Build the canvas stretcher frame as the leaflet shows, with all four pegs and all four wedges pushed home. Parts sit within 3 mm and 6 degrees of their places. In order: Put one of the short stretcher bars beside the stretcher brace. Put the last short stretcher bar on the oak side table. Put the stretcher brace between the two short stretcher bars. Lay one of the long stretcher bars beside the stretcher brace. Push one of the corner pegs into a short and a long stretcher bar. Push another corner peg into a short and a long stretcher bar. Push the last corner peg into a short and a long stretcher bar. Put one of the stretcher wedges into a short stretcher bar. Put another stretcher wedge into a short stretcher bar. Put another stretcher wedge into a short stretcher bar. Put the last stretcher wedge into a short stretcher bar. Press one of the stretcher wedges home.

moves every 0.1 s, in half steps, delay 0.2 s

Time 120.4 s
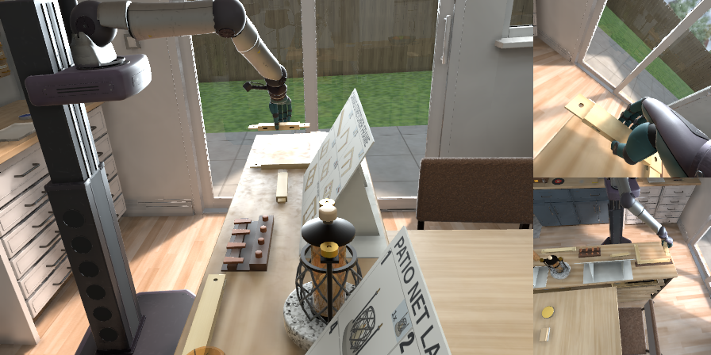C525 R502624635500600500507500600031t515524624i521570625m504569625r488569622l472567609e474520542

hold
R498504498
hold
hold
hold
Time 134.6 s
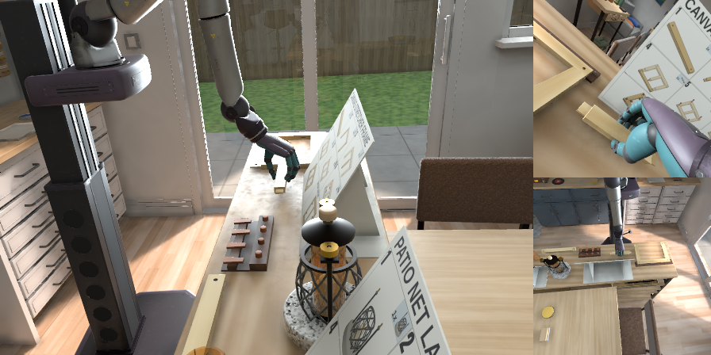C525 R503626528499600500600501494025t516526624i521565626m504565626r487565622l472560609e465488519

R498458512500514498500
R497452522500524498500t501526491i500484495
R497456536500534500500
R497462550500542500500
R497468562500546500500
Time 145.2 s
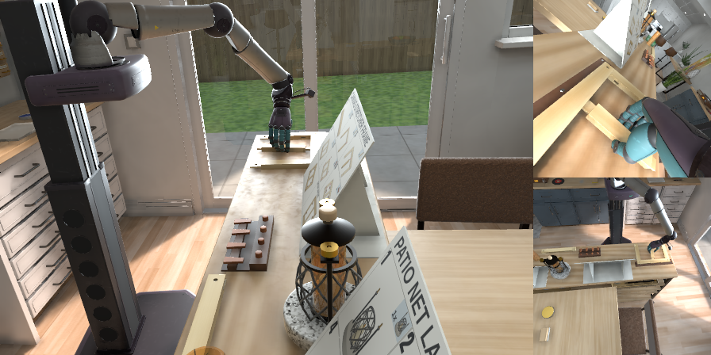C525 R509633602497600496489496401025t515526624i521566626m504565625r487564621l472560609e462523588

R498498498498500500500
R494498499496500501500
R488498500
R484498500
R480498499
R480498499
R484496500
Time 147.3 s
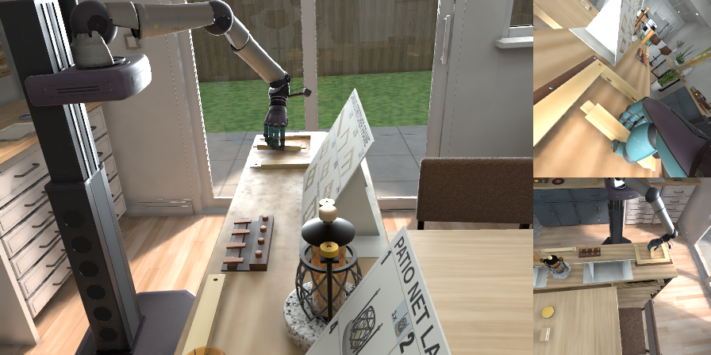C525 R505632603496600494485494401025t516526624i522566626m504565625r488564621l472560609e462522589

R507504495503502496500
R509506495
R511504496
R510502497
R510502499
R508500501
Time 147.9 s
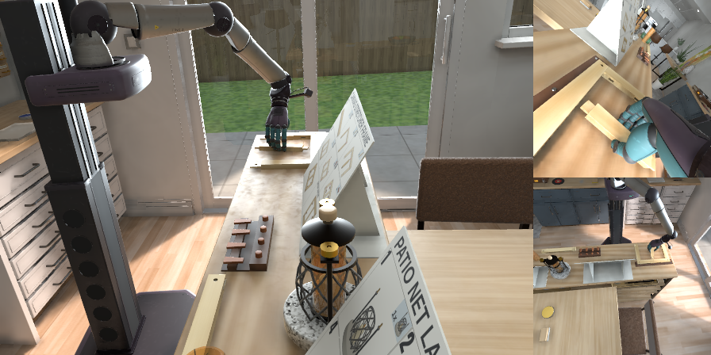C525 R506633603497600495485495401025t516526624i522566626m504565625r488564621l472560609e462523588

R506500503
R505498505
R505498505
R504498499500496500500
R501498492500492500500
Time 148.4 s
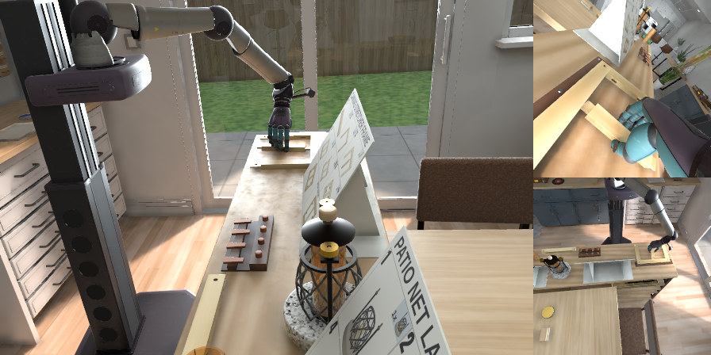C525 R508633603497600495484495401025t516526624i522566626m504565625r488564621l472560609e462526589

R502496486500486498500
R502496484500484498500
R505496482500484500500
R504498484500486500500
R504498484500486500500
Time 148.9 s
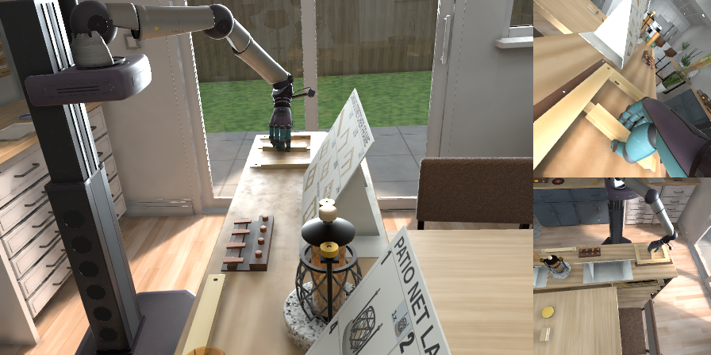C525 R509633602498600495491495401025t516526624i522566626m504565625r488563621l472560609e462524588

R508498487500488500500t502524493m500494498r500497499
R510498487500490500500
R511498492
R511498494
hold
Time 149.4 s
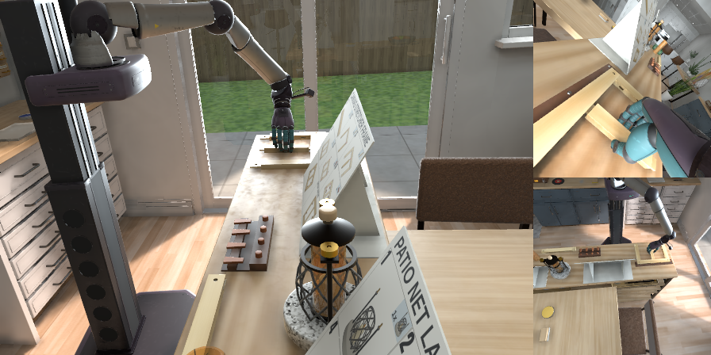C525 R511633600498600495500495400025t516526624i522566626m504565625r488563621l472560609e463521587

Rt502523493m501495498r500498499
hold
hold
hold
R502496498t502516496i499489497m500496499r500499500
Rt501505499i500497499m500499500
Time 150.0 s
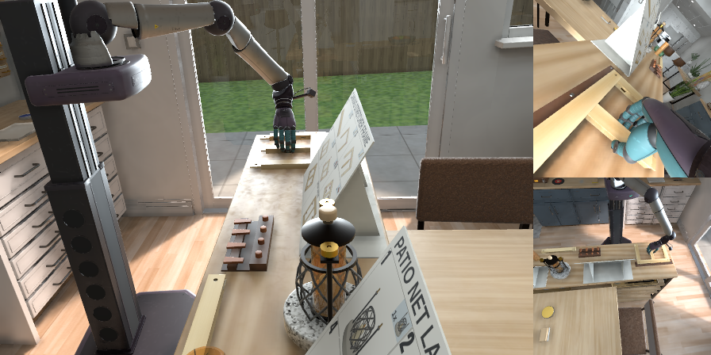C525 R512633599498600495501495400025t515525624i521566626m504565626r488564621l472560609e463522587

Rt500499500i500501500m500501500r500501500l500501500
Rt500497500i500503500m500503500r500503500l500504500
R500496498t500495500i500506500m500506500r500505500l500507500
Rt501489499i500513499m500512499r500511500l500517500
Rt501493500i500509500m500509500r500511500l500515500
Rl501511500
Rt500501500i499500500
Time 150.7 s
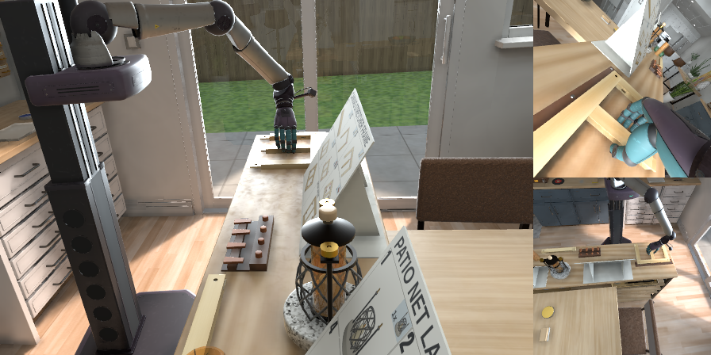C525 R513633599498600495501495400044t515517624i521576626m504574625r488572621l472573610e463522587

R498496500
R498492500i500499499
R498486498
R496480497
R496472497e499476504
R496464497
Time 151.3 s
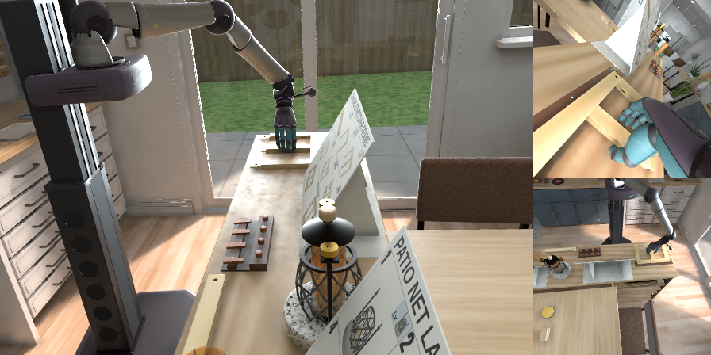C525 R513632599498600495501495400046t515516624i521577625m504577626r488577621l473580610e463521587

R497452490t500497500i500503500m500503499r500504500l500503500
R494442475500498500500
R487438448500492500500m500503500
R480440416500482500500
R472452387500472502500e501388450
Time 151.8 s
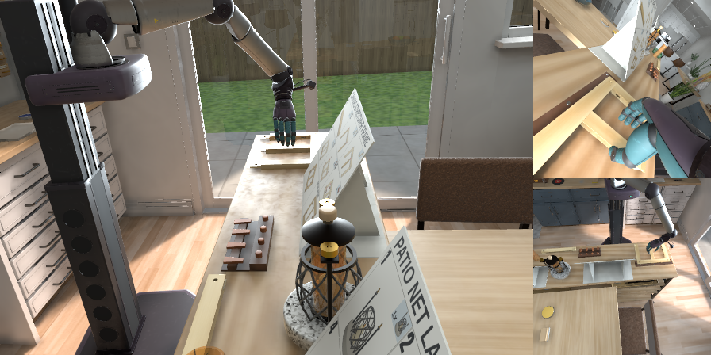C525 R513625598498600495502495400050t515514624i521579625m504579625r488580621l473582610e464512586

R469462370500466502500e496394447
R466474362499464504500e492406446
R464480359500462502500e491420448
R464486357500462502500e491432452
R464490357502462502500e490444458
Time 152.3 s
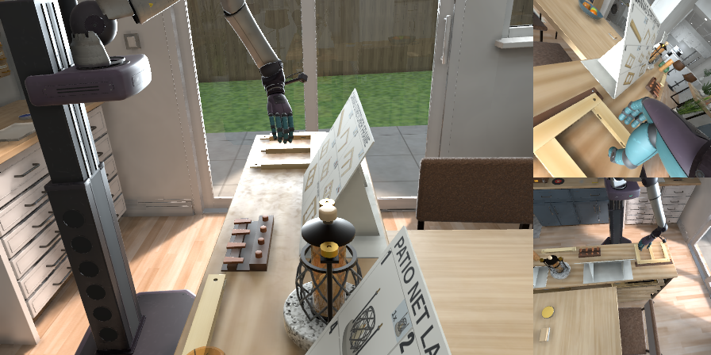C525 R508615577499600495520495402052t515513624i521580625m504581625r488581621l473583610e464490576

R464492357499464504500
R464494357499464504500
R462496359499464504500
R462498359500464502500
R460500359500464502500
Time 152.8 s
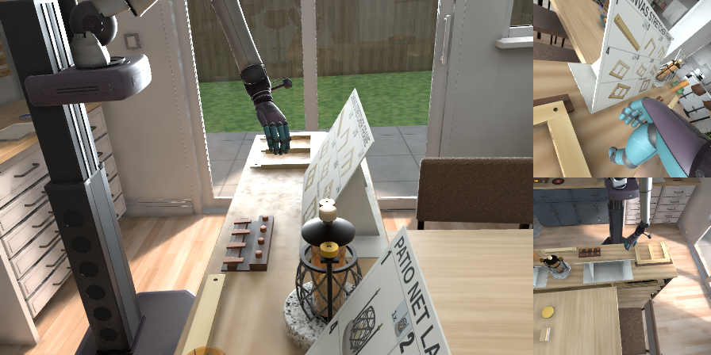C525 R501613547498600494546496411052t515513624i521580625m504581625r488581621l473583610e462478567

R460500359499464504500e515494395
R462502359499462504500e514494352
R464502359500462502500
R464502359500462502500
R464502361500462502500
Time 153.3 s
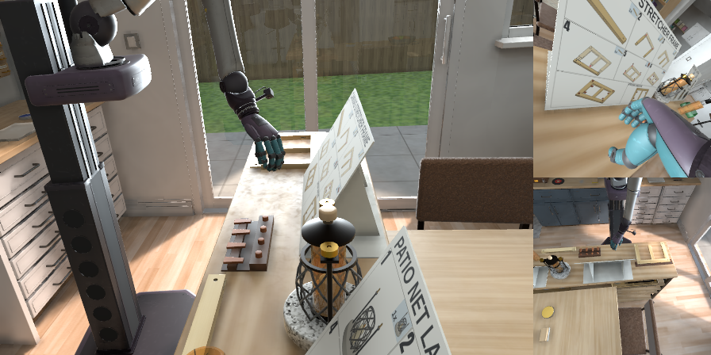C525 R494613518497600493568497426052t515513624i521580625m504581625r488581621l473583610e464476551

R462502361500462502500
R464502361500460500500
R464502361500460500500
R464500361500460502500
R462500361500462502500
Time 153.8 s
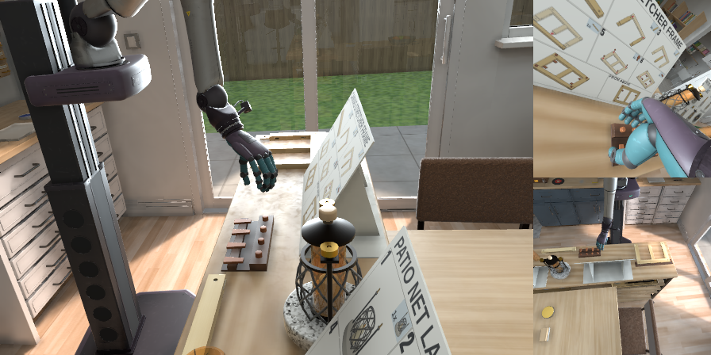C525 R487614489497600493585498447052t515513624i521580625m504581625r488581621l473583610e458476515

R462500361498462502500
R465500369498464500500
R470498388498468500500
R473498407498474500500
R476498418498476500500
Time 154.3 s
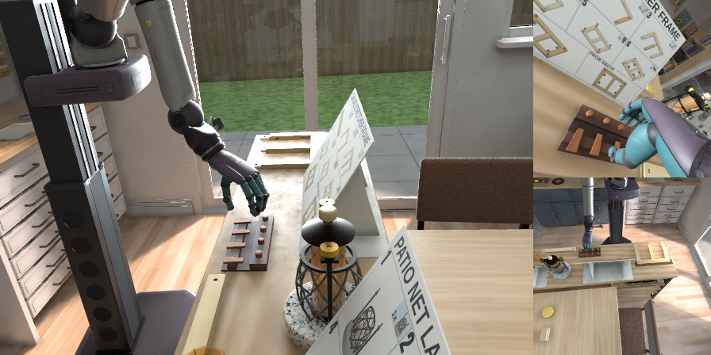C525 R480615460498600492596499472052t515513624i521580625m504581625r488581621l473583610e435478484

R478498418498482500500e396538438
R476498414498486500500e450528468
R475498411498490500500e505516495
R474500403500492502500e532518505
R470502388e536532501
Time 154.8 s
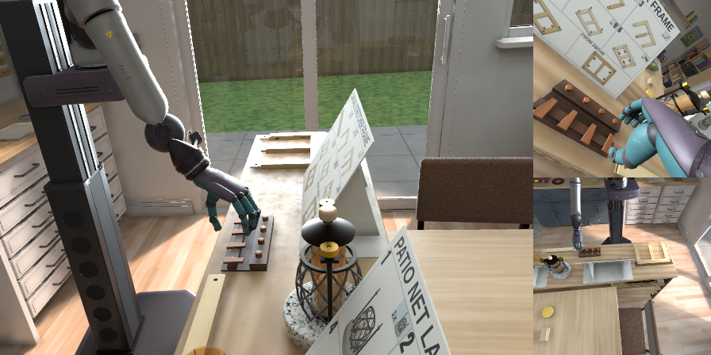C525 R475615441500600491599499488052t515513624i521580625m504581625r488581621l473583610e413485468

R466508374
R463512367
R466524374
R470538386
R480548416
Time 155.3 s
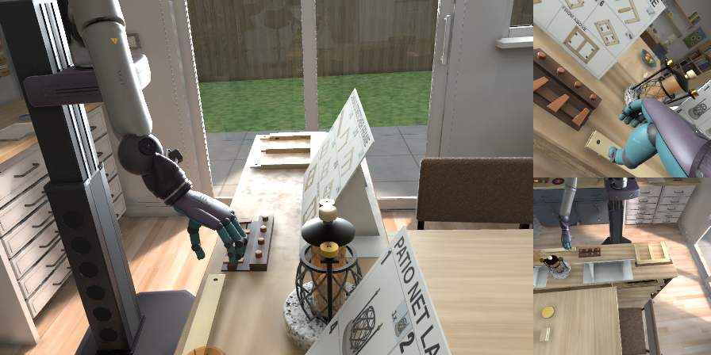C525 R469616417499600491600500491052t515513624i521580625m504581625r488581621l473583610e419493467

R487550448
R493538477
hold
hold
hold
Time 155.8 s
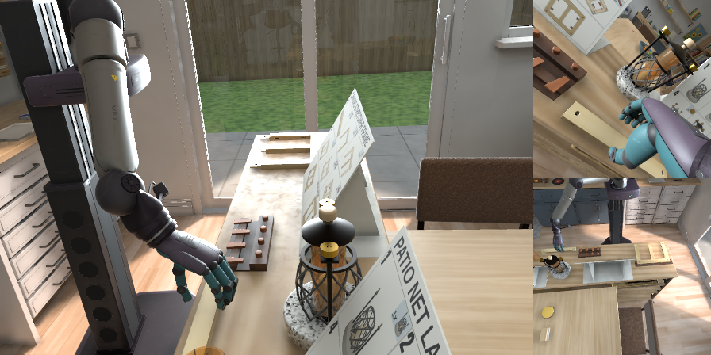C525 R465625400499600491600500491052t515513624i521580625m504581625r488581621l473583610e420511464

hold
hold
hold
R499498504
hold
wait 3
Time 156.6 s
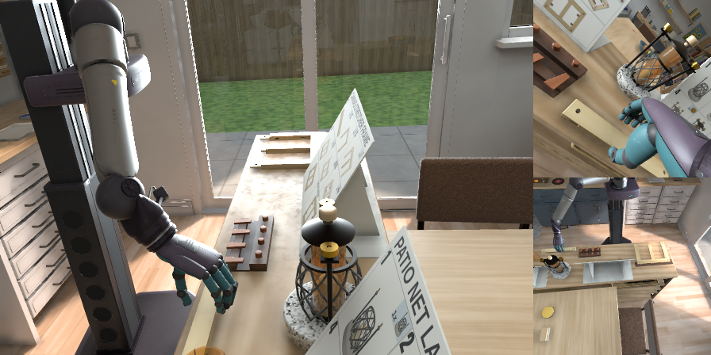C525 R465626400499600491600500491052t515513624i521580625m504581625r488581621l473583610e420512464

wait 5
R497500506
R495502509498500500500e489496494
R495506509
R495510505
R497518504
R500524502
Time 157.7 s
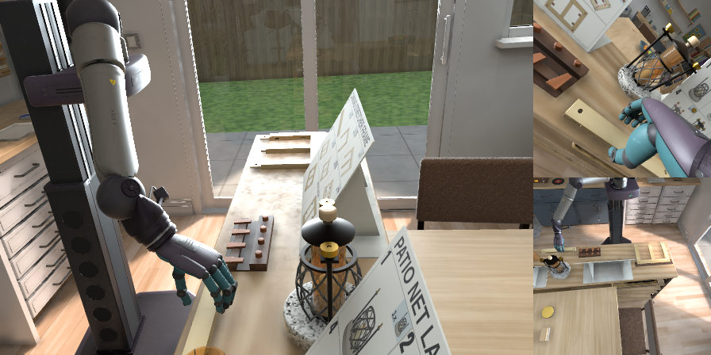C525 R464627401499599490600500491052t515513624i521580625m504581625r488581621l473583610e419512464

R498526502
R500524502t500502501r500498500l500499500
R498518502t500506500i500497500m500498500
R498514502t500501500i500500501m500499500
Ri500499501m500499500
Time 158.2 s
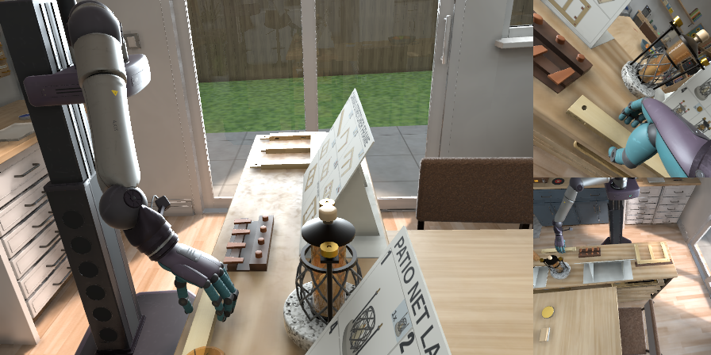C525 R464632401499599490600500491051t515514624i521580625m504581625r488580621l473582610e418516463

hold
Ri500499500
Rt500506500i500493499m500494500r500494500l500496500
Rt500512500i500487499m500488500r500488500l500490500
Ri500488500m500488500r500489500l500490500
Rt500502500i500499500m500499500r500494500l500493499
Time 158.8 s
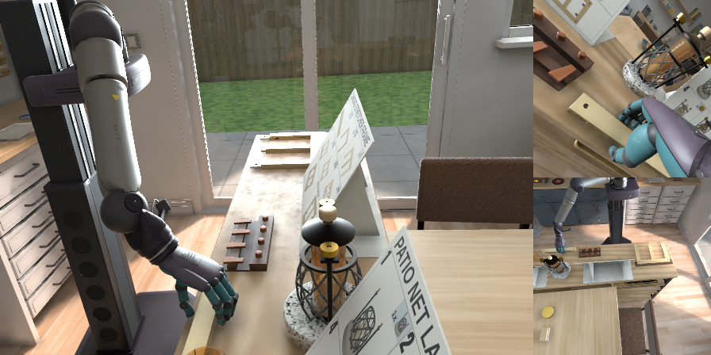C525 R464633401499599490600500491047t515516624i521577626m504578625r488578621l473581610e418518463

Rt501511498i499496499m500500499r500499500l500496500
Rt502523493i499491497m500497498r500498500l500498500
Rt503528491i499487496m500494497r500497499
Rt502525492i500486496m500494498r500496499
Rt502526492i500483496m500491498r501495499l500497500
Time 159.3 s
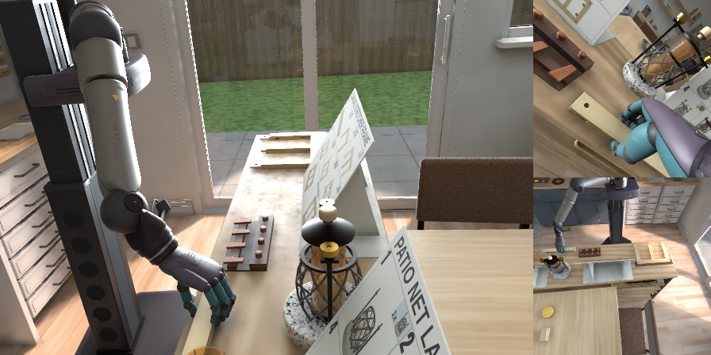C525 R464633401499599490600500491031t515525624i521570625m504571625r487570622l473569609e418518463

R500496502t501525492
hold
R499492504
R498486502
R498478502
